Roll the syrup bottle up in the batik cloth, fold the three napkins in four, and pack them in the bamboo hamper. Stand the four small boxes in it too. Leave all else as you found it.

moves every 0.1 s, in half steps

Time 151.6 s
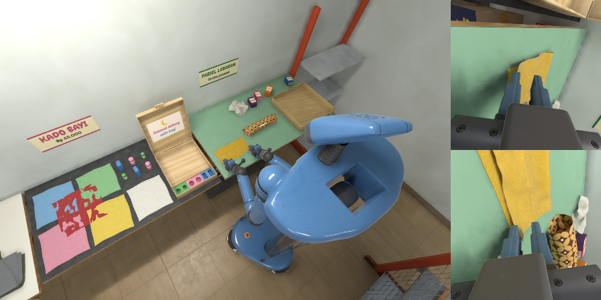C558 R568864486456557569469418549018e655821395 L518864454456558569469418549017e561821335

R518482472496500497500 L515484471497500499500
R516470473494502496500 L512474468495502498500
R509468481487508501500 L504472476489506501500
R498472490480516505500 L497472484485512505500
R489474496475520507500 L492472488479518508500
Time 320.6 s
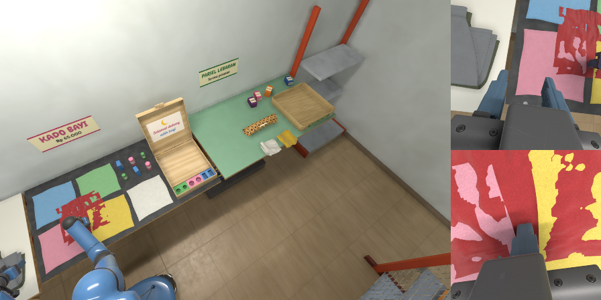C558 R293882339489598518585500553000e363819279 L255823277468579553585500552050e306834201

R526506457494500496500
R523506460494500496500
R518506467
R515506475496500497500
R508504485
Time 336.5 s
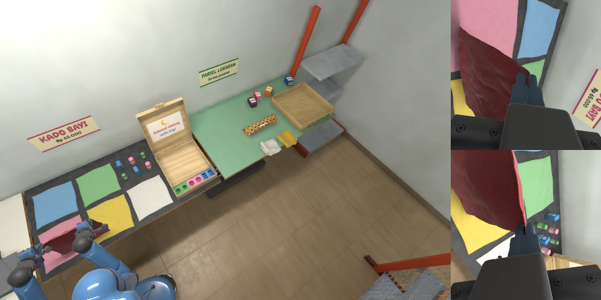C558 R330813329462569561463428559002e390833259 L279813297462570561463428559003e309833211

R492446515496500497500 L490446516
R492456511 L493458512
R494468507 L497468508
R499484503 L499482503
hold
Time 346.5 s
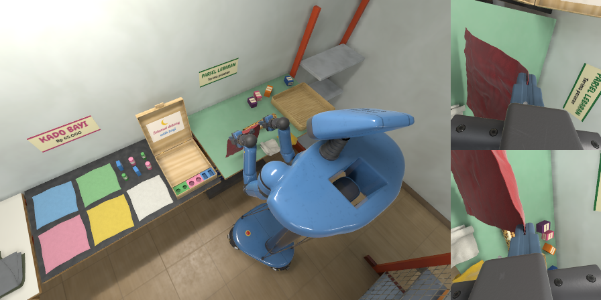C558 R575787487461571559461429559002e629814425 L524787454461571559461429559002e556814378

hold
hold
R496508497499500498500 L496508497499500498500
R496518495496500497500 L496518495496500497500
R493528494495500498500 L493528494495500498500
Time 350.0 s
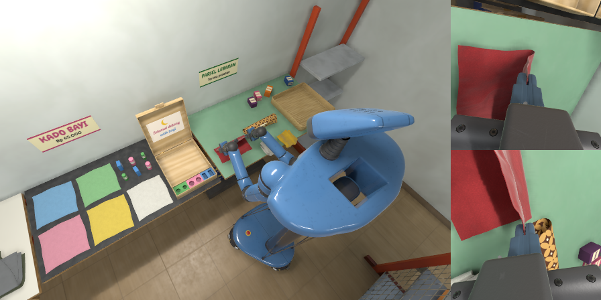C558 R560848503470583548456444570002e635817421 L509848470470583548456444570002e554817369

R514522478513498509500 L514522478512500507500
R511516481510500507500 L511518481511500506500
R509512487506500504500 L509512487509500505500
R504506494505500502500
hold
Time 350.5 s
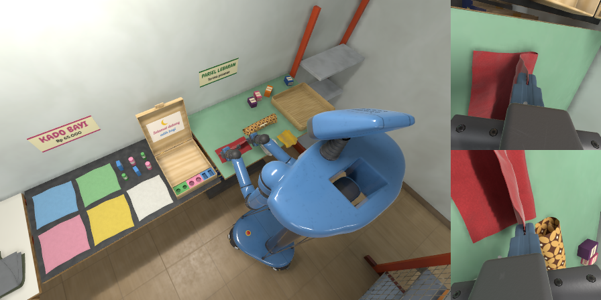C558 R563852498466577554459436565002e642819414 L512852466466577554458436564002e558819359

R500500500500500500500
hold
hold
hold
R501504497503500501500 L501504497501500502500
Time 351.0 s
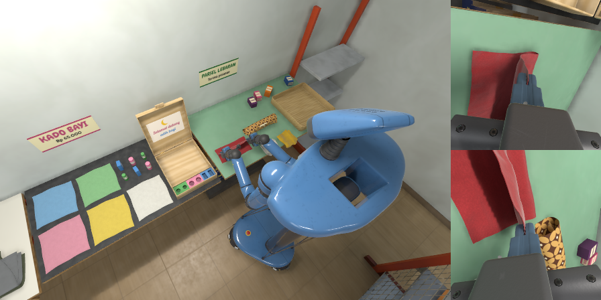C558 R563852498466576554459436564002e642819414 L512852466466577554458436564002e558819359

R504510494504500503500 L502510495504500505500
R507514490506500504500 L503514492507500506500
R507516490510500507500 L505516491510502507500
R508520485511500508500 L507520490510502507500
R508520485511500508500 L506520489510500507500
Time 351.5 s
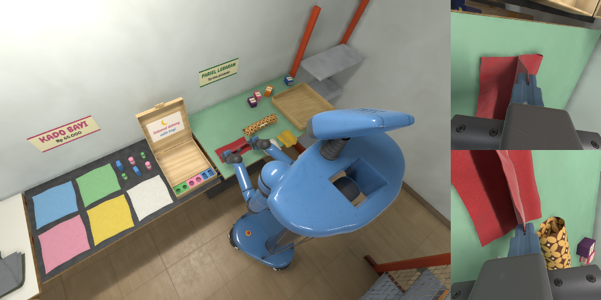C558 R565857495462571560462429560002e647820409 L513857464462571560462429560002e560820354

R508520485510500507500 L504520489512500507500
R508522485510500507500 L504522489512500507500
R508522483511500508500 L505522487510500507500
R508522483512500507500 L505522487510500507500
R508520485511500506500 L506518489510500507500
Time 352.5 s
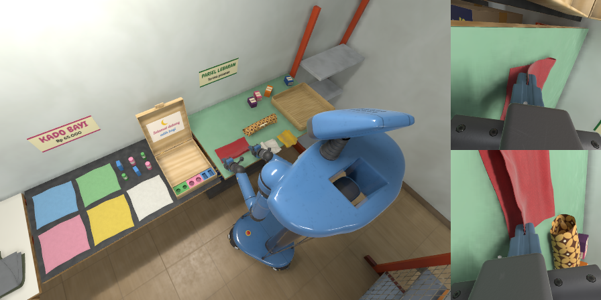C558 R568866489456557569470418549002e657820401 L515866459456557569470418549002e564820343

hold
L500498500
R501498502500500500516 L500498500500500500516
R501496502 L498496501
R499494503 L497494504
R497492504 L497492504
R498492505 L497490504
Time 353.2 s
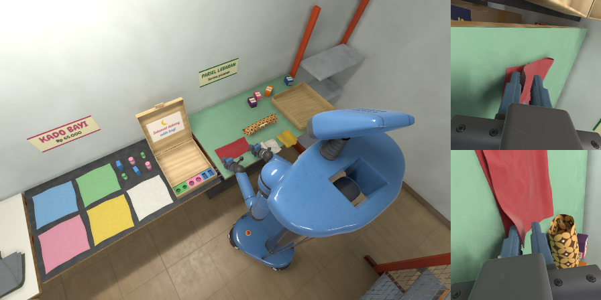C558 R567865489456557569470418549018e657820402 L515865459456557569470418549018e564820343

R497494504 L499494503
R500498500500500500489 L502498499500500500490
R504498494 L507500488
R508498485500500500492 L514500474
R513498476 L522498463
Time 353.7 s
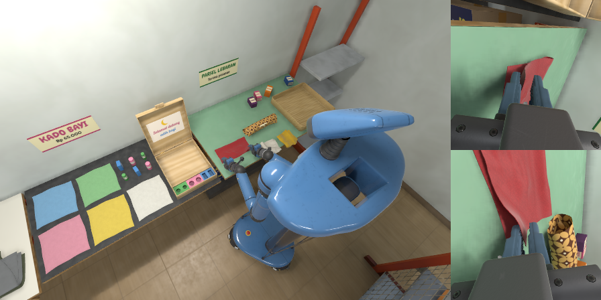C558 R568864489456558569469418549012e658820401 L516864458456558569469418549018e564820340

R518500472500500500511 L528494460497500499510
R518498472 L525480473491500495516
R519498475 L521466488484500490523
R516494482497500499500 L522450499480500485500
R511494486496500495500 L522442505480498485500
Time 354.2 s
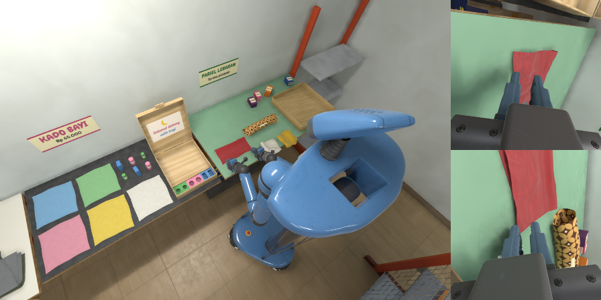C558 R573863481456558568469419549016e664819397 L523857451460567563464426557025e565820337

L515460504487500491500
R501498497499500498503
hold
hold
R500500500
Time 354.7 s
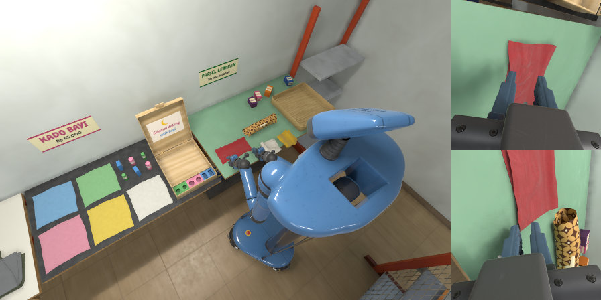C558 R573863480457560568468420550016e665819397 L525852451463572559461431561028e564820340

R501500502500500500503
hold
R500500500
hold
hold
R505486497496500497500 L509488505489508501505
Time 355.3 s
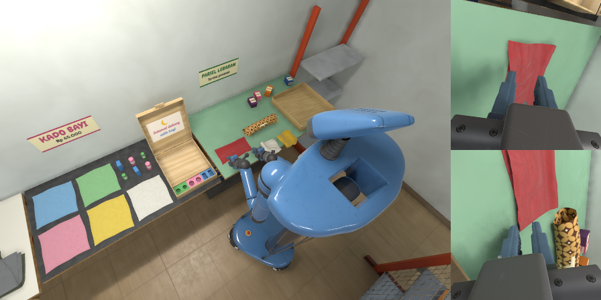C558 R573863480457560568468420550019e665819397 L525852451463572559461431561028e564820340

R512472497492500497500 L516478510480516500509
R514466498491500495500 L517476517478522501500
R514464498490500493500 L514480520478526504514
R515462499490500493500 L510482522478526504500
R515466499493500494500 L511484524478526504504
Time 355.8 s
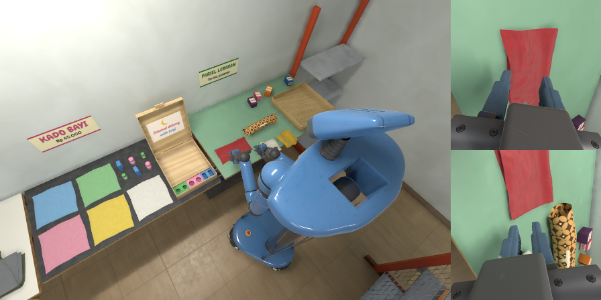C558 R577854480460567562464426557019e665819396 L528846456472582550478444580042e562820351

R518474500494500496500 L509486524479526503500
R522478501494500496503 L508486527479526503505
R525480502 L506488528478526506500
R526482503499500498505 L506490528478526506504
R529482504497500499500 L506492526478526504500
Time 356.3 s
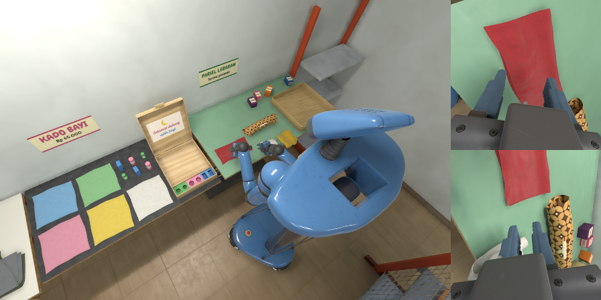C558 R582848480462571560462429559020e666819394 L530843462479589540499459591055e558818367

R532482507496500497500 L506492526479526503504
R535484508 L506496526479526503500
R535486508499500498504 L505498524479528503500
R535488508497500499500 L505498524484530503500
R537490507497500499500 L507500523487530501504
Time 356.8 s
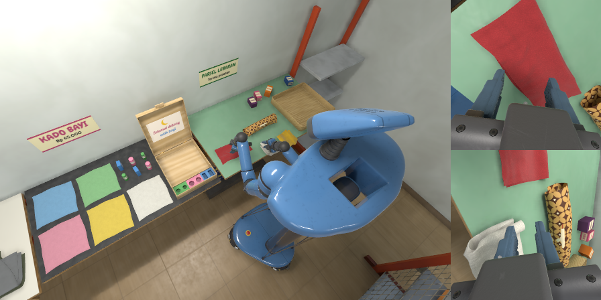C558 R592843482463573558461431561028e666818390 L532842470485595526528479594059e556813381

R536492505 L506502522487532500500
R535494504498500496500 L506504522488532499500
R535498504 L506504522488532499500
R534500502497502499503 L504506522488532499504
R534500502497502499500 L504506522488532499500
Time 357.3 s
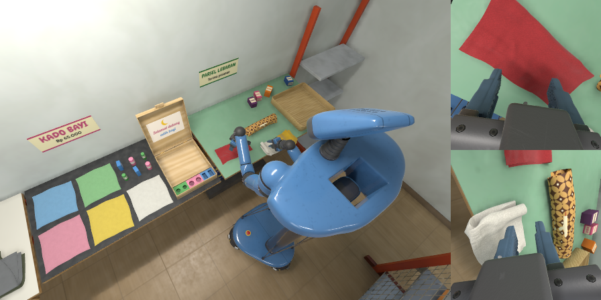C558 R602842483464575556460433563028e666817385 L534844476492598518555490583067e554808391

R534502502 L505508520489530501500
R533504500499500498500 L505510520489530501500
R534504497497500499500 L503512521488532499504
R533506495497500499500 L503512521488530499500
R530508497 L502512519491528500500
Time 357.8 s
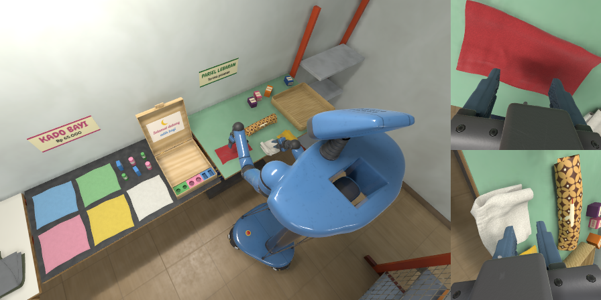C558 R611843483465576555459435564031e665816380 L534846481496599509575497566071e552802400

R523506498499500498500 L502510514493522499500
R517504499 L500508509496514500500
R508502498 L500502504498508501500
L500500500
hold
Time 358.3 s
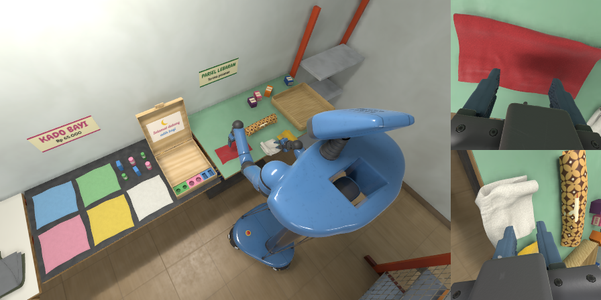C558 R615845482466577554459436564031e664816377 L535848484497600505585500553071e552799404

R500500500
L500502500
L500510500
L502518499497500499500
L501530497496502497500
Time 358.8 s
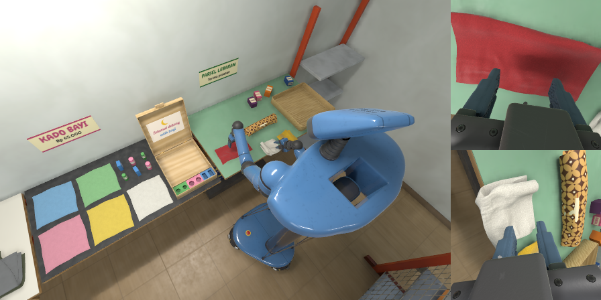C558 R615845482466577554459436564031e664816377 L535851484497600504585500553071e552799404

L502540499
L502548499497502499500
L504550498496502497500
L504546498496504497500
L501542497
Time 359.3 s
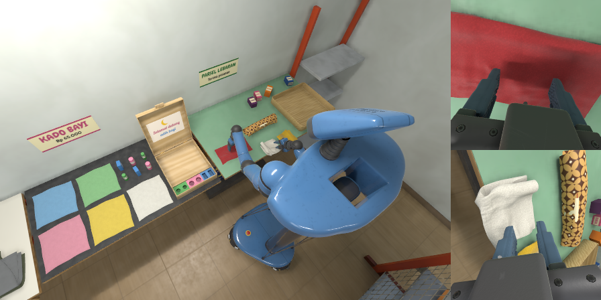C558 R615845482466577554459436564031e664816377 L536864484500600500586500551071e551797405

L502534499499502498500
L502524499
L500512500
hold
hold
hold
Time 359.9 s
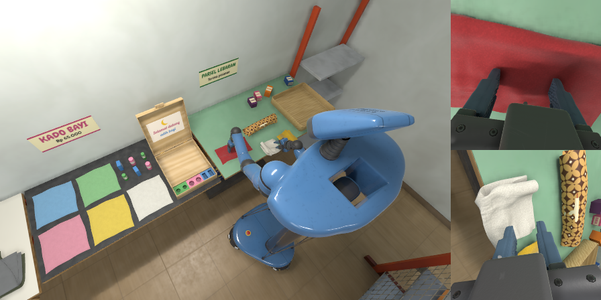C558 R615845482466577554459436564031e664816377 L536869484500600500586500551071e551796406

hold
L500502500
hold
L500504500
hold
L502502499498500501500
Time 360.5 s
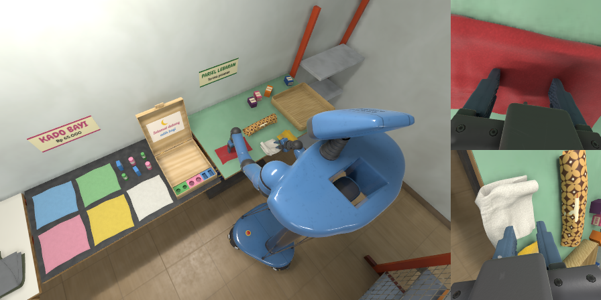C558 R615845482466577554459436564031e664816377 L536870484500600500586500551071e551796407

L502502499498500501494
L499504498
L499504498
L499506498500500500490
L499506498500500500497
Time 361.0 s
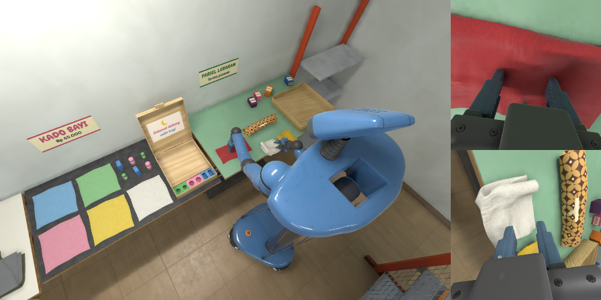C558 R615845482466577554459436564031e664816377 L536870484500600500586500551062e551795407

L499506498500500500504
L499506498500500500496
hold
L499508498
hold
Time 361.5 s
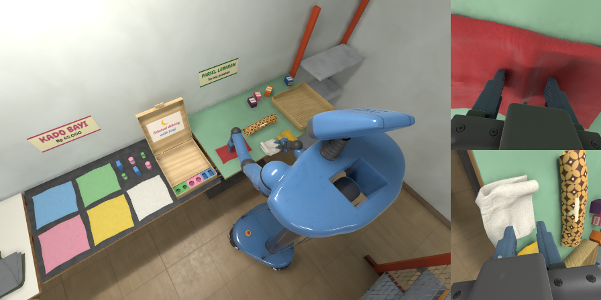C558 R615845482466577554459436564031e664816377 L536870484500600500586500551058e551796407

L501506497499500498492
hold
hold
hold
L500508500500500500494
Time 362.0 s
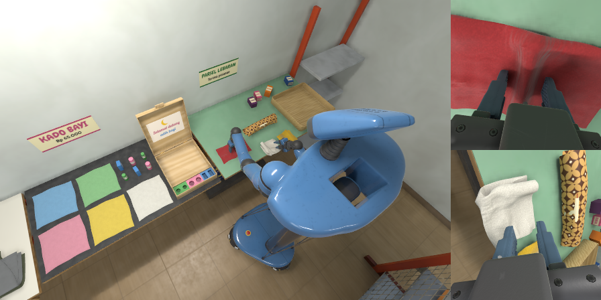C558 R615845482466577554459436564031e664816377 L536870484500600500586500551050e551796407

hold
L501506497500500500493
hold
hold
hold
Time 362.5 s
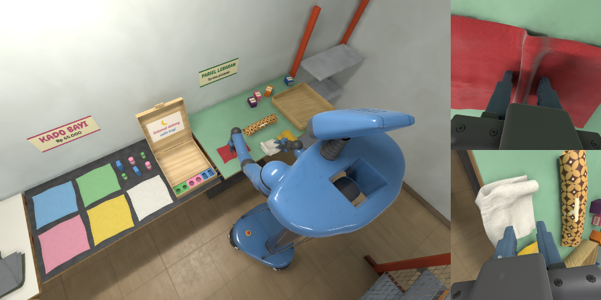C558 R615845482466577554459436564031e664816377 L536870484500600500586500551037e551796407

L499506498500500500494
hold
L500508500499500498492
hold
L501506497500500500503
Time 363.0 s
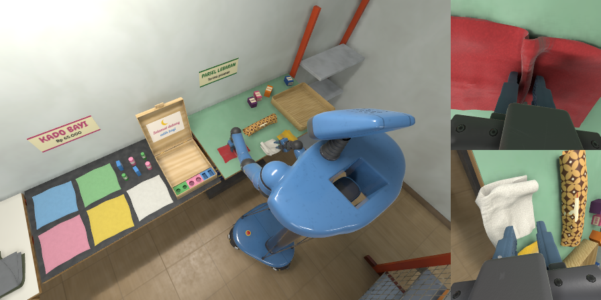C558 R615845482466576554459436564031e664816377 L536870484500600500586500551024e551795407

hold
L499506498500500500495
hold
L499508498
hold
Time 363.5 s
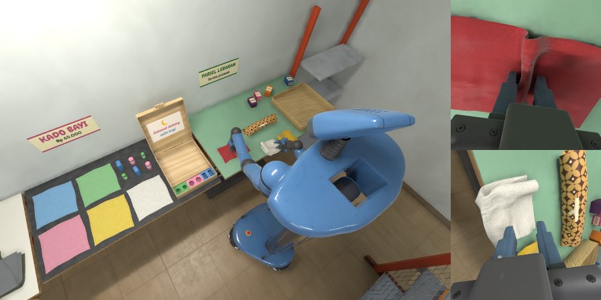C558 R615845482466576554459436564031e664816377 L536870484500600500586500551026e551796407

L499506498
hold
L501508497498500501492
hold
L501506497499500498493
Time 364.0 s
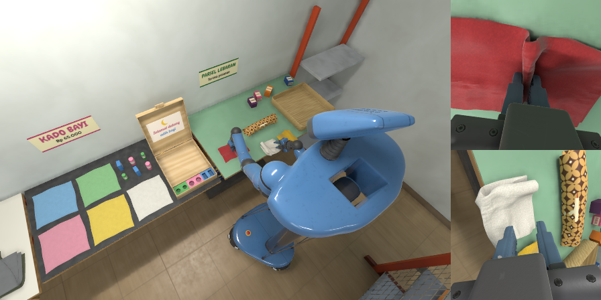C558 R615845482466576554459436564031e664816377 L536870484500600500586500551013e551795407

L501506497499500498493
L499508498500500500495
L499508498500500500495
L499508498500500500495
hold
L499506498
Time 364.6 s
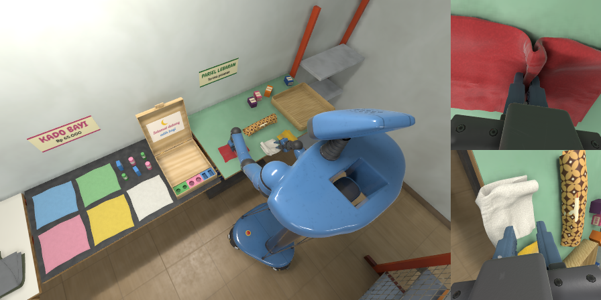C558 R615845482466576554459436564031e664816377 L536870484500600500586500551009e551795407

hold
hold
R500500500 L499498498
R501502497500502500503 L498488496
R502504495 L498474496
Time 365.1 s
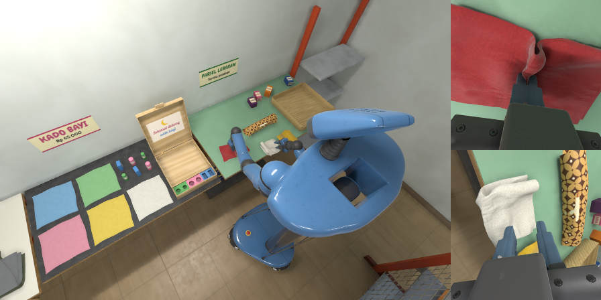C558 R615845482466577555459436565031e664816377 L536868484500600500586500551003e551796406

R504506494501502502500 L499460498
R506508493503502501500 L501452497498500501500
R505508491503502501500 L500450496
R503508492501502502500 L500450496501500502500
R504508494501504502504 L500450496504496503500
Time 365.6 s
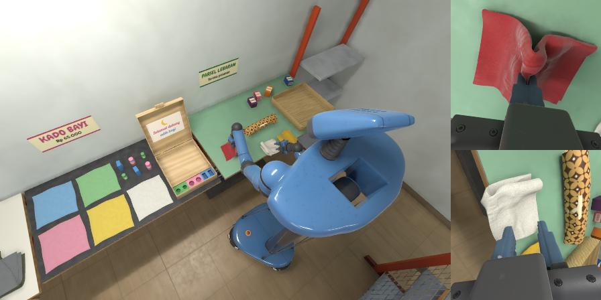C558 R616847480466575556461434565038e666814374 L536855483499600500586500551003e551798404

R504508494503504501500 L498448496506492504500
R503508492 L499446494509492505500
R505506491503502501500 L500446491509492505500
R506506493503504501503 L500448491509490505500
R504508494 L498456490509490505500
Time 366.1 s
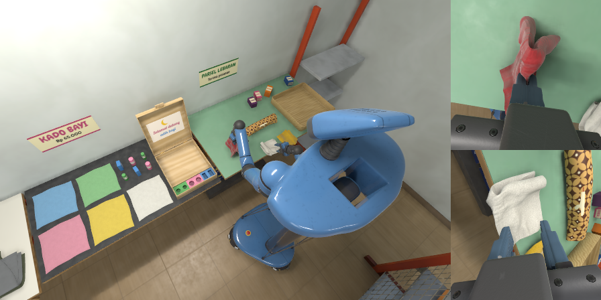C558 R618849478467574559464432564041e668813370 L535840481495599509581499558003e553802400

R502508495501502502500 L498464490509488505500
R502510495501504502500 L498472490510482502500
R505510496503504501503 L498476492512478501500
R504508494 L498478490512476501500
R502508495503502501500 L497480488511476499500
